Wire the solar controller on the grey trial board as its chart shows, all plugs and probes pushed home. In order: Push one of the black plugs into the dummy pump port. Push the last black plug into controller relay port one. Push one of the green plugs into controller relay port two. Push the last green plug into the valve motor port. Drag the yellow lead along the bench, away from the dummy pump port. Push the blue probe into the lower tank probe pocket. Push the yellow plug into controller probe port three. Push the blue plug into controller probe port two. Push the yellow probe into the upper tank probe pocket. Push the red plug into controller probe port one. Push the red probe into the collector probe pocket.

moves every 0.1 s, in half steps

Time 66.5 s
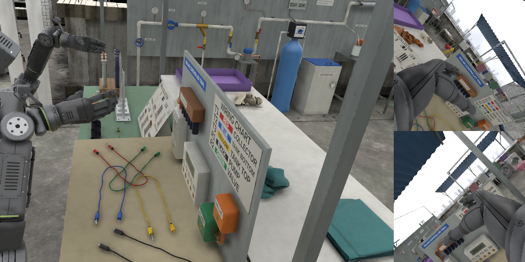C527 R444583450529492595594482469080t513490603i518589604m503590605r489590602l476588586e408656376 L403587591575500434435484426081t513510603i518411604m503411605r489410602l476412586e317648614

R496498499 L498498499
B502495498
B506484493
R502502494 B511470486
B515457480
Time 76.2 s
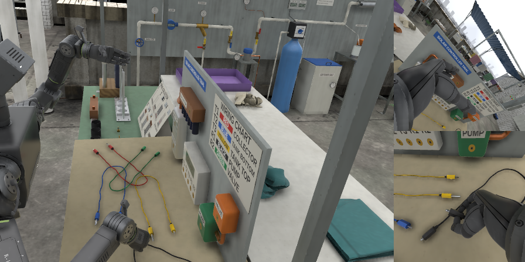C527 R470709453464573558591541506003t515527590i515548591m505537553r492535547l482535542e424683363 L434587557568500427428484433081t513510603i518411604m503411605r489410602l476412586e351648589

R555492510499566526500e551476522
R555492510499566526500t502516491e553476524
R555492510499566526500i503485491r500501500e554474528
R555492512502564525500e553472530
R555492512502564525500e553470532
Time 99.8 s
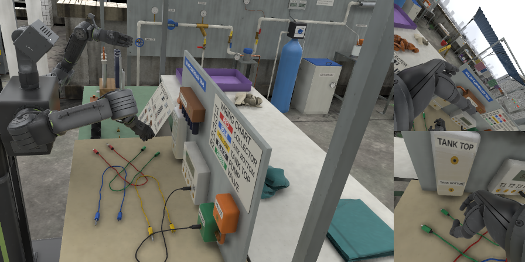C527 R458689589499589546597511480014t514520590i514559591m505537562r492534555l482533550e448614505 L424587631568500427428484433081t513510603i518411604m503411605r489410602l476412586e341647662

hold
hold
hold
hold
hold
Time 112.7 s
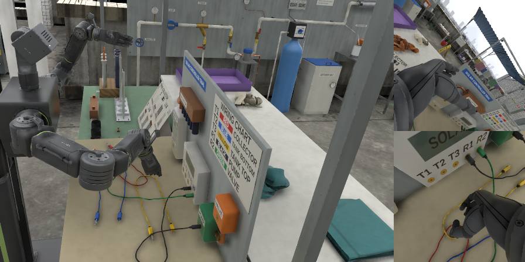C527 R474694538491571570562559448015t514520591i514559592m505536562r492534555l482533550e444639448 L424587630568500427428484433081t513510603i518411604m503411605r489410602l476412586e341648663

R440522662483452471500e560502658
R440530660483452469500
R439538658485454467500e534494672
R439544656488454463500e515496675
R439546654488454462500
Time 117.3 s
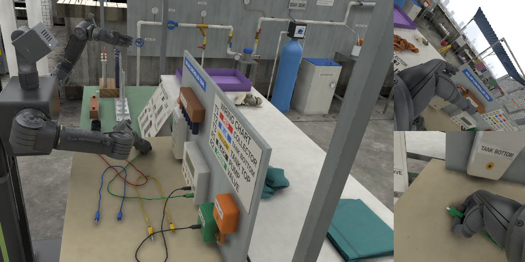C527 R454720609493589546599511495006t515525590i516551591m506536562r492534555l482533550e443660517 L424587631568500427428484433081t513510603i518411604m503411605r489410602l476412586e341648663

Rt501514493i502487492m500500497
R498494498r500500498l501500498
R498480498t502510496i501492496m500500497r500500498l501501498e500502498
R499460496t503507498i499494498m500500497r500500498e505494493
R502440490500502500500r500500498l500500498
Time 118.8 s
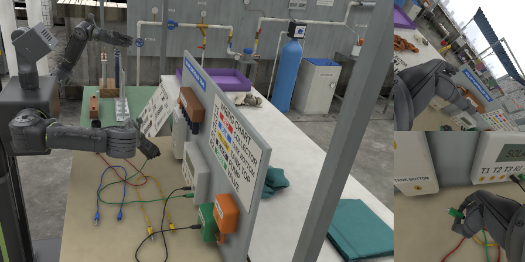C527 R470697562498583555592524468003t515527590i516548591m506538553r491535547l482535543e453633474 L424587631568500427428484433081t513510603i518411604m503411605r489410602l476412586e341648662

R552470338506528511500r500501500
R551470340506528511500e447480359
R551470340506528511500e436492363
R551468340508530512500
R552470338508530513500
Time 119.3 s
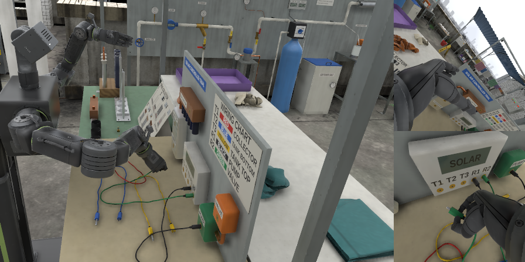C527 R481691530502580559581533452003t515528590i515548591m506538553r491536547l482535543e442631444 L424587631568500427428484433081t513510603i518411604m503411605r489410602l476412586e341648662

R551470340508530512500
R551468340508528512500
R549470342506528511500
R549468342506528511500
R551468344506530511500
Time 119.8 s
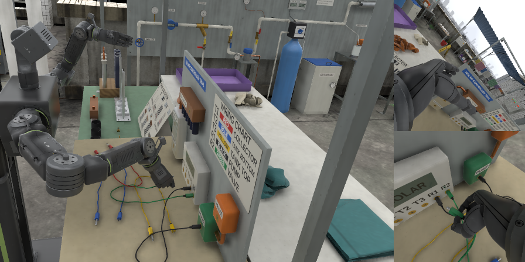C527 R492685498508577563567543439003t515528590i515548591m506538553r491536547l482535543e426632426 L424587630568500427428484433081t513510603i518411604m503411605r489410602l476412586e341648662

R551468344508530512500
R551470342508530512500t502514493i503487492
R549470342508528512500t502513494i502488493r500500499
R549470344507528509500t502510495i502490494
R549468344507528509500t502512494i502488493e490490496
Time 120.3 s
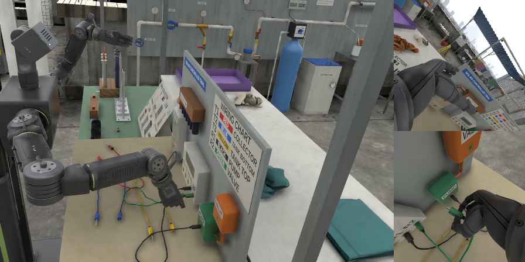C527 R503678466514575565549552430003t515528590i517549591m506538553r491536547l482535543e417633419 L424587630568500427428484433081t513510603i518411604m503411605r489410602l476412586e341648662

R551468344506530511500t502514493i502487492e505486505
R550470358507528509500t502516492i503486491e520482514
R552474383505524509500
R552480420503516505500
R551488460
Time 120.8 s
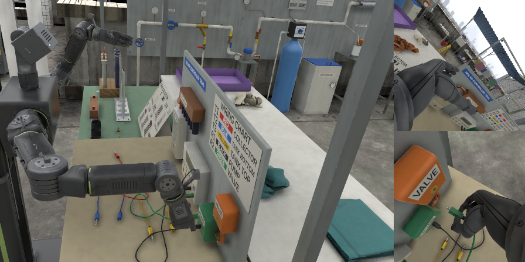C527 R514673439521572566533558426003t515528590i515548591m506538553r492536547l482535543e421630422 L424587630568500427428484433081t513510603i518411604m503411605r489410602l476412586e341648663

R545494487
R534496502498502500500
R521498506t502514493i503487492
Rt502509496i502492495l500501500
R504498503t501506498i501494497
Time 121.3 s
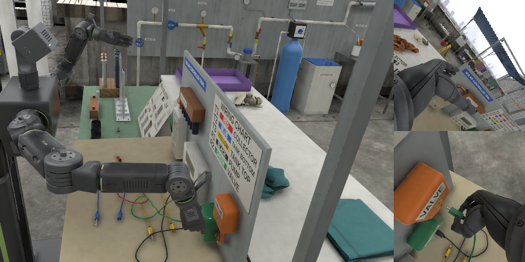C527 R521672438521573565531558425003t516527590i515548591m506538553r492536547l482535543e427629427 L424587630568500427428484433081t513510603i518411604m503411605r489410602l476412586e341648662

hold
hold
Rt501507497
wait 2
R496498501
hold
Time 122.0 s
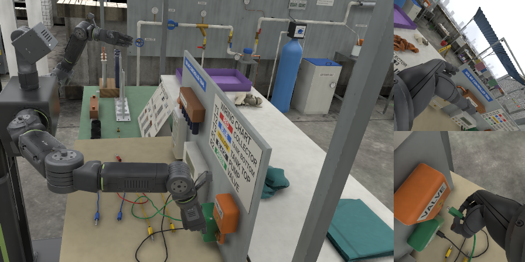C527 R521672438522573565531558425004t516527590i515549591m506538553r491536547l481536543e428629427 L424587630568500427428484433081t513510603i518411604m503411605r489410602l476412586e341648662

hold
R498498502
hold
hold
R508498501500494502500
R516498503499490504500
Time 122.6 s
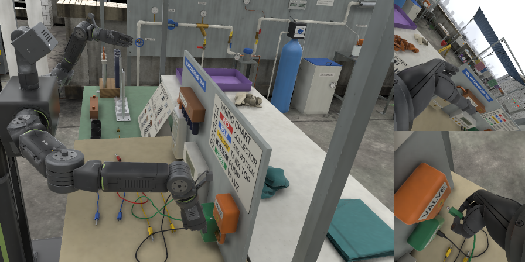C527 R522672438520573565532558425004t516527590i515549591m506538553r491536547l481536543e428629428 L424587630568500427428484433081t513510603i518411604m503411605r489410602l476412586e341648662

R520498503499490504500
R517500505
R513498504
R511498504
hold
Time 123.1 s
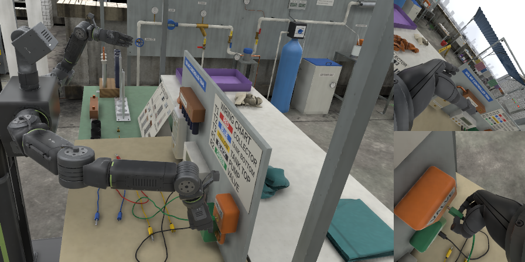C527 R525672439517573566534559426004t516527590i515549591m506538553r491536547l481536543e433629433 L424587630568500427428484433081t513510603i518411604m503411605r489410602l476412586e341648662

hold
R500498500500500498500
hold
hold
Rt501509496i502492496
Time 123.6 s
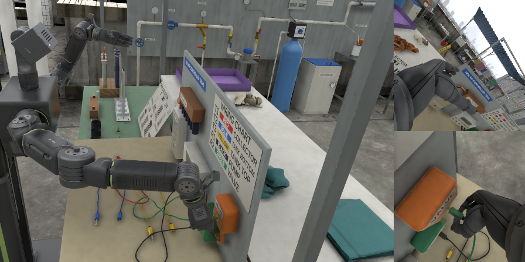C527 R526672439517573566534558426004t516527590i515549591m506538553r491536547l481536543e434629433 L424587630568500427428484433081t513510603i518411604m503411605r489410602l476412586e341648662

R500498502t501513493i502488493
R501498504t502518490i503484490
R505496507t502520488i503482487
R507494509t503521487i503479484
R507494509
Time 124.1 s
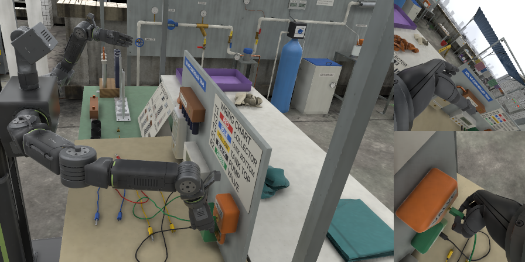C527 R526672439517573566534558426002t515528589i515549591m506538553r491536547l481536543e434629434 L424587630568500427428484433081t513510603i518411604m503411605r489410602l476412586e341648662

R509496510i505480485
R511496510
R512496510
R512496512
R514496513
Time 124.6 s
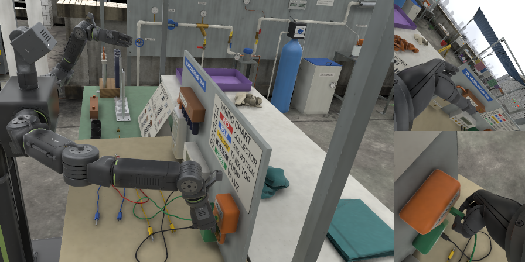C527 R528672440518573566534559426002t515529589i515549591m506538553r491536547l481536543e436629436 L424587630568500427428484433081t513510603i518411604m503411605r489410602l476412586e341648662

R514496513
R512494510
R514496511
hold
hold
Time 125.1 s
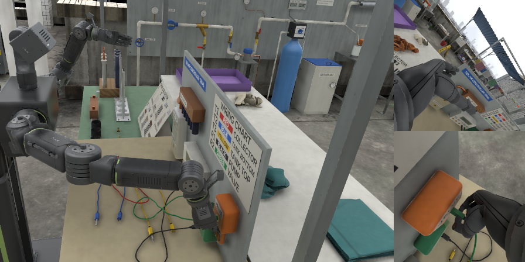C527 R528672440518573566533559426002t514529589i515550592m506538553r491536547l481536543e437629438 L423586630568500427428484433081t513510603i518411604m503411605r489410602l476412586e341648663

hold
hold
R501496508t502513493i503486491
R493496505t500502499i500497499
R493496505t500499500i500501500
R491496503t500498500
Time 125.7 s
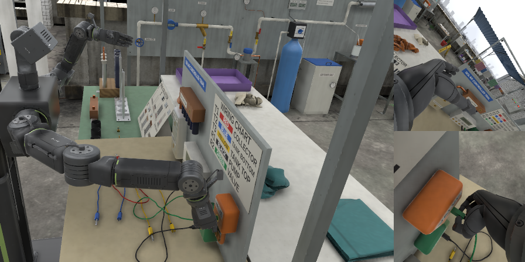C527 R528672441518573566534559426004t513528589i515552592m506538553r491536547l481536543e436629436 L424587630568500427428484433081t513510603i518411604m503411605r489410602l476412586e341648663

R487486496t500497500i500501499
R473474479t500497500i500501499
R444460458t500493501i499506499m500499503r500499502l500499502
R410454444500498500500i499505498m500499506r500499503
R382462456497490493500m500498506r500498506l501498504
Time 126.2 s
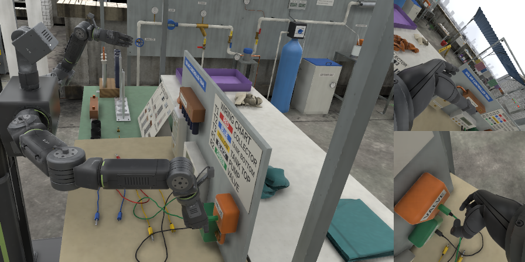C527 R519666434517573566535558426014t513521590i514559591m506537557r492535549l481535544e429628428 L424587630568500427428484433081t513510603i518411604m503411605r489410602l476412586e341648663

R369474484497480483500i500501500m500499506r500500504l501498503
R376490524494466473500r500500502l501499504
R389502556492458466500t501499501m500500503r500500502l500499503
R400508576490452462500l500500502
R406512586491450460500l500500502
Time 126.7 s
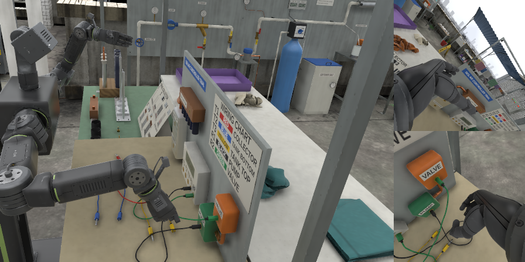C527 R496665441517574566562544435015t514520591i514559591m506536562r492534554l482533549e402635412 L424587630568500427428484433081t513510603i518411604m503411605r489410602l476412586e341648662

R410512588491448458500r500500502e402548477
R410514588491448458500
R410514588491448458500
R410514586491448458500
R412514587491448458500e423540501
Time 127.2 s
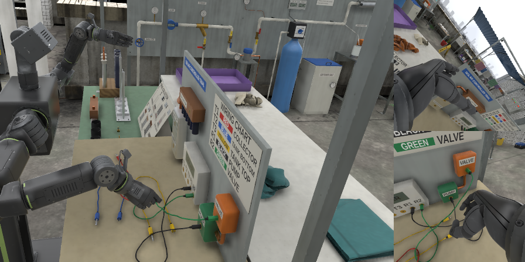C527 R478668458515574566590516460015t514520591i514559591m506536562r492534555l482533550e383644409 L424587630568500427428484433081t513510603i518411604m503411605r489410602l476412586e341648663

R412514587491448458500
R410514588491448458500
R412512587491450460500
R423510574492456464500e445526511
R437510560493462470500
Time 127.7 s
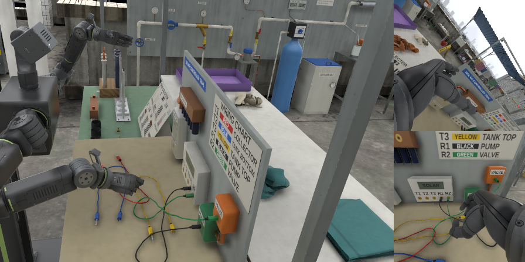C527 R462671475514575565599488492015t514520591i514559591m506536562r492534555l482533550e369651410 L424587630568500427428484433081t513510603i518411604m503411605r489410602l476412586e341648663

R454506545495472479500
R468504533496480485500
R481502519499488492500
hold
hold
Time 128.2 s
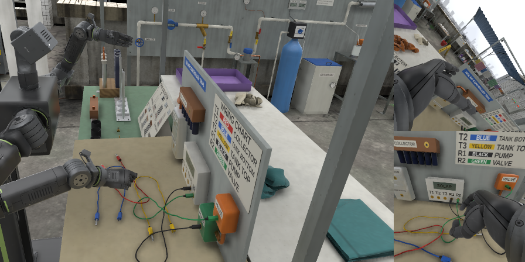C527 R456672480513575565598479504015t514520591i514559591m506536562r492534555l482533550e365652411 L424587630568500427428484433081t513510603i518411604m503411605r489410602l476412586e341648663

hold
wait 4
R500502498
hold
hold
R498500500
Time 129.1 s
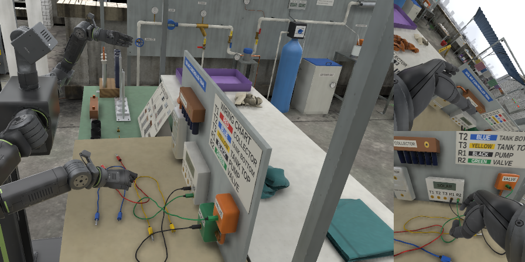C527 R456672480513575565598479504015t514520591i514559591m506536562r492534555l482533550e365652411 L424587630568500427428484433081t513510603i518411604m503411605r489410602l476412586e341648663

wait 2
Lm500501500
Li498500500m500513500r500507501l500501501
Li497500500m500540488r500532497l501517506
Li496500500m501546471r501553476l505544499
Li497500500m502536460r502547460l506553476
Lm502516469r501524458l504536460
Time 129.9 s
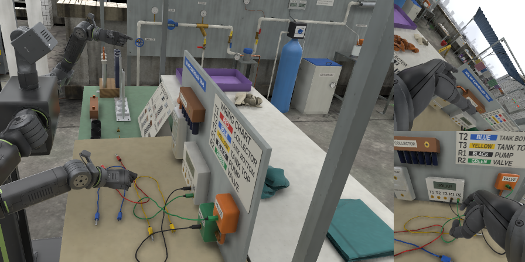C527 R456672480513575565598479504015t514520591i514559591m506536562r492534555l482533550e365652411 L424587630568500427428484433063t513510603i514411604m504459578r491462581l481455585e341648663

Li499500500r501504475l501512466
Lm500501495r500500493l500499485
Lr500500498l501500497
Lr500500498l501500498
L502498502503498496500r501500498
L509496510508496491500
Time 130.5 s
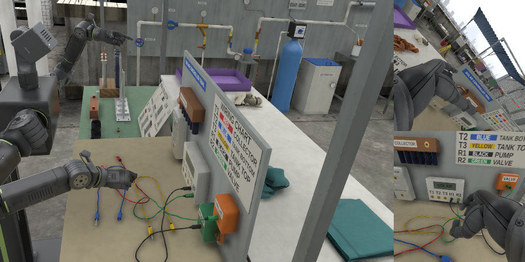C527 R456672480513575565598479504015t514520591i514559591m506536562r492534555l482533550e365652411 L424587630568500427428485433061t513511603i513411604m505463563r492467556l482467551e341648663

L517492517513494484500e510514500
L526490525518490475500e523522498
L535486530526488468500e533528497
L545484532535484461500e539534496
L554482527544480455500e545536495
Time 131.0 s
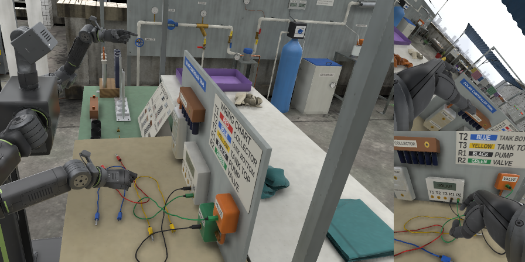C527 R456672480513575565598479504015t514520591i514559591m506536562r492534555l482533550e365652411 L430585636573498431432507427061t513511603i513411604m505463563r492467556l483467550e346652662

L562480519555476450500e558538494
L568478505568472445500e571538490
L571474488581466441500e579534487
L572470468596460435500e586528484
L570468443609454431500
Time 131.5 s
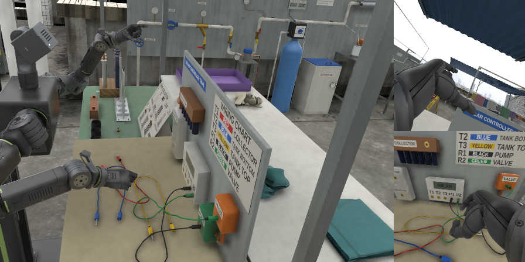C527 R456672480513575565598479504015t514520591i514559591m506536562r492534555l482533550e365652411 L445580637585498447460564434061t513511603i513411604m505463563r492467556l483467550e359658660

L565470418624448428500
L559476392637442424500
L551488365648436417500
L545504339657434411500
L542526314667436402500
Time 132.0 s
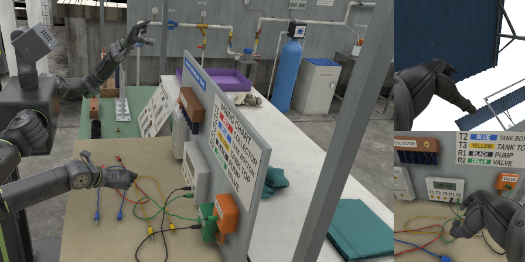C527 R456672480513575565598479504015t514520591i514559591m506536562r492534555l482533550e365652411 L458576617597484479519597517061t513511603i513411604m505463563r492467556l483467550e377660656

L537554293674440396500e575472474
L532590276679448386500e576470470
L530632264682462381500
L525674255687480377500
L516712249689504378500
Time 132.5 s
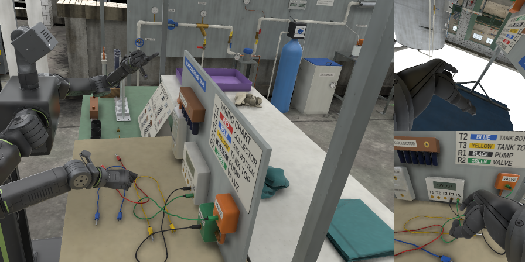C527 R456672480513575565598479504015t514520591i514559591m506536562r492534555l482533550e365652411 L465593571573442463536486592061t513511603i513411604m505463563r492467556l483467550e394654649

L500738259683526389500
L484748282672544407500e606406414
L471746321659552425500e600398401
L467736369649552436500e587390393
L475722423642550443500e572386386
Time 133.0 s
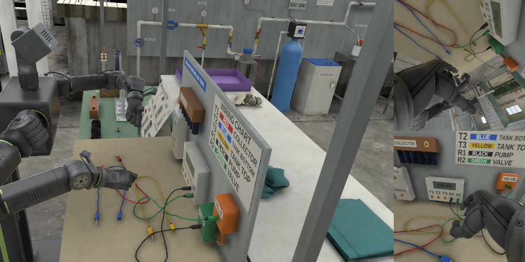C527 R457672480513575565598480504015t514520591i514559591m506536562r492534555l482533550e364652411 L461643526524493403505400508061t513511603i513411604m505463563r492467556l483467550e414637632

L488702476635546446500e555392388
L507674521631540447500e538394393
L525640557622536448500e526404395
L539604580614530450500e515410401
L547570591605526455500e507422410
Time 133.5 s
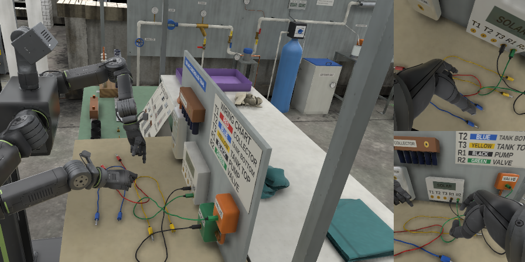C527 R457672480513575565598480504015t514520591i514559591m506536562r492534555l482533550e365652411 L462680528510569428462436433061t513511603i513411604m505463563r492467556l483467550e422617612

L549542592594522459500e502434419
L548518585581516465500e498446431
L544504574566512471500e496458440
L534494561551508476500e494466454
L525492543535506484500e495478467
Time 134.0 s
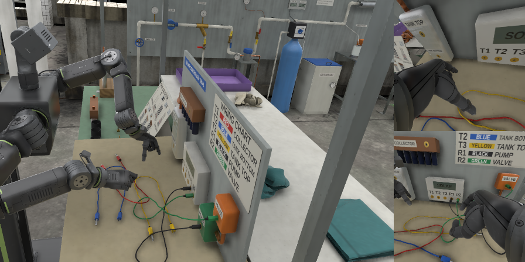C527 R457672480513574565598479504015t514520591i514559591m506536562r492534555l482533550e365652411 L473686546524593472443490418061t513511603i513411604m505463563r492467556l483467550e421606599

L514494527522504490500
L506496513
hold
hold
hold
hold
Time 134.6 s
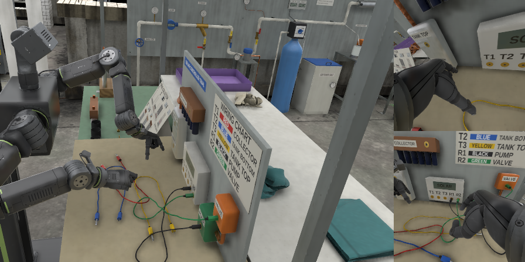C527 R457672480513574565598479504015t514520591i514559591m506536562r492534555l482533550e365652411 L475686550528594480442500419061t513511603i513411604m505463563r492467556l483467550e421604596

hold
L496498501
L494498501
hold
hold
L498498502
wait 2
L498508502t500495501i500505501
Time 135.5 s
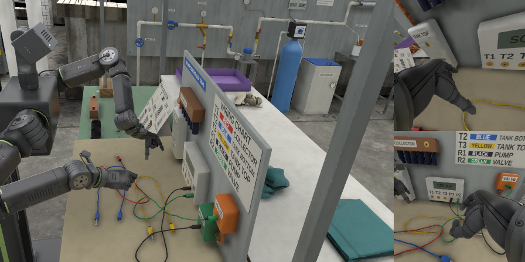C527 R457672480513574565598479504015t514520591i514559591m506536562r492534555l482533550e365652411 L474686550528594480442500419061t513511603i513411604m505463563r492467556l483467550e421604596

L498518502t500491500i500509499e510522504
L496532501t500489496i500511495e513532504
L498540502t500487489i500512488e517544507
L498544502t500488487i500511488e516544503
L498546502t500489490i500510492e515548505
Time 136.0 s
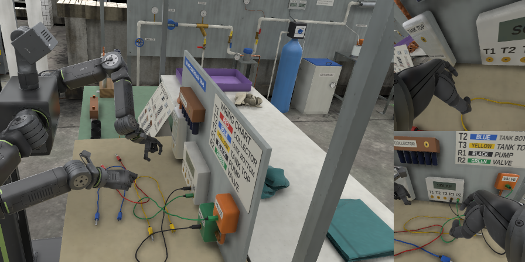C527 R457672480513574565598479504015t514520591i514559591m506536562r492534555l482533550e365652411 L474692550528594480442500419034t513493595i513429594m505463563r492467556l483467550e423610597

L496548499t501489495i501510497e516552503
L496550499t501490498e515556505
L496550499t501496500i501505500e514554502
L498550502t500499500i500503500e511554504
L498550502i500502500e510552502
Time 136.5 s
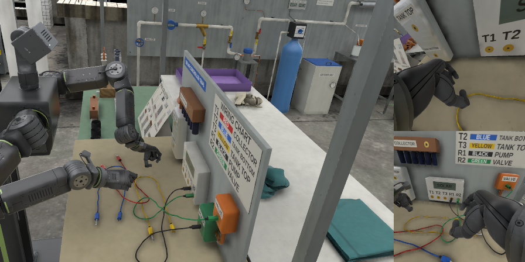C527 R457672480513574565598479504015t514520591i514559591m506536562r492534555l482533550e364652411 L474702550528594480442500419018t514482591i514440591m505463563r492467556l483467550e426621598

L496550501t500499500e507552505
L496550501t500501500i500501500e506548501
L498548502t500494499i501507498m500500498r499499499l500500499
L498544500t500498500i500501500m501500500r499500500l499500500
L496540499t501494498i501505498m500500499r500500499l500500499e502538500
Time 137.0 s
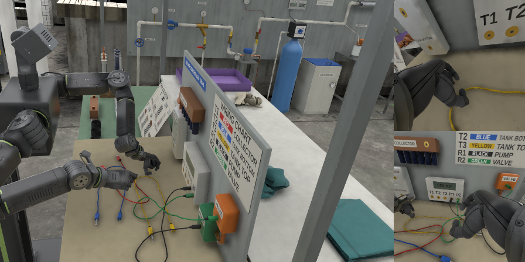C527 R457672480513574565598480504015t514520591i514559591m506536562r492534555l482533550e365653411 L474712550528594480442500419013t514479590i515444591m505463562r492466555l482467550e427630598

Re502500500 L498532500t500501500i499497501m500500501r500500501l500500501e502536500
L498528502
L498522502
L498520502e498526502
L498514500r500500499e500524502
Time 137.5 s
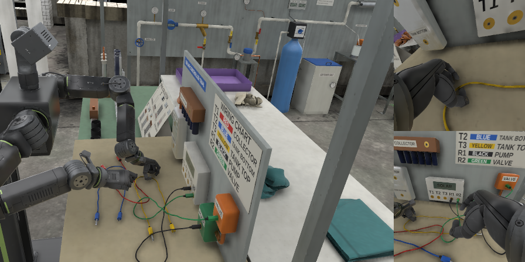C527 R457672480513574565598479504015t514520591i514559591m506536562r492534555l482533550e365653411 L474718550528594480442500419015t514480590i514442592m505463562r492466556l482467551e427636598

L498512502
L498508502
L498506502
hold
hold
Lt500498500i500502500
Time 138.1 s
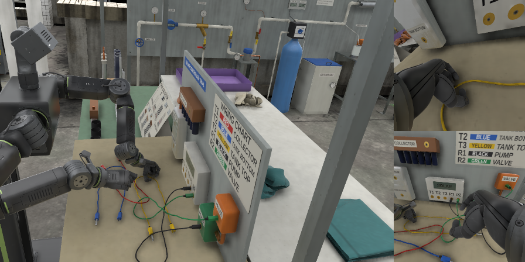C527 R456672480513574565598479504015t514520591i514559591m506536562r492534555l482533550e365653411 L474720550528594480442500419015t514480590i514442591m505463562r492466555l482467551e427639598

Lt501496500i501505500
hold
Lt500496500i500505500
Li500504500
Li501504501
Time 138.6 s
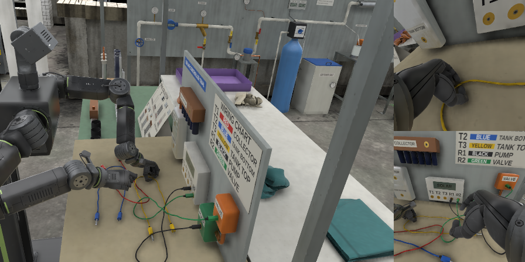C527 R456672480513574565598479504015t514520591i514559591m506536562r492534555l482533550e365653411 L474720549528594480442500419007t515475590i515448591m505463562r492466555l482467551e427639598

Lt500498500i501504500
Lt500497500i501505500
Lt500497500i500505500
Lt500497500i500505500
L498500502t500497501i500505500
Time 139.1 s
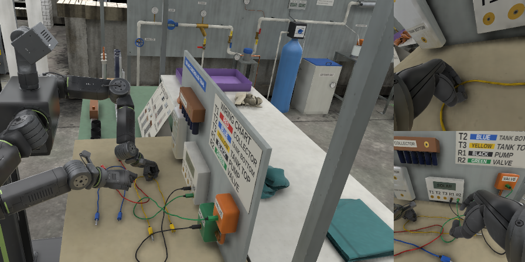C527 R457672480513574565598479504015t514520591i514559591m506536562r492534555l482533550e365653411 L474720549528594480442500419000t515472590i516455592m505463562r492466555l482467551e427639598

Lt500496501i501504500
Li501504499
Lt499496500i500504498
Lt499496500i500504498
Lt499495500
Lt500498499i501503498l500500499
Lt500494496i501507495m500500498r500500498l500500498
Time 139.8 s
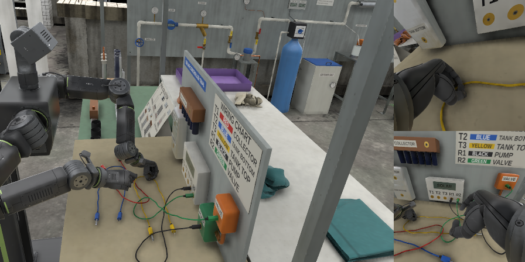C527 R456672480513574565598479504015t514520591i514559591m506536562r492534555l482533550e365653411 L474720549528594480442500419000t515469591i516457592m505463562r492466555l482467550e427638598

Lt501490494i503511492m500500497l501500498
Lr500500497l501500498
Li500510493m500500497l501499498
Lm500500497r500500498l501500498
Lr500500498l500500498
Lm500500497r500500498l500500498
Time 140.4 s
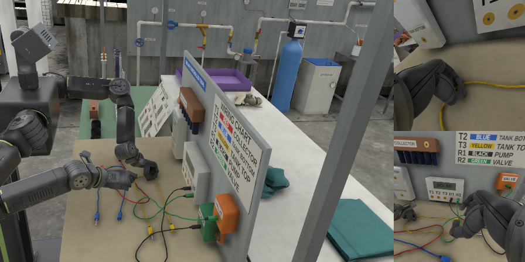C527 R457672480513574565598479504015t514520591i514559591m506536562r492534555l482533550e365653411 L474720549528594480442500419000t515469590i516458592m505463557r492467551l482467546e427639598

Lr500500498l500500498
L491500507m500500498r500500498
L484500511m500500498r500499498l500499498
L474500520
L467500529m500499498
L455500539r500499499l500499499
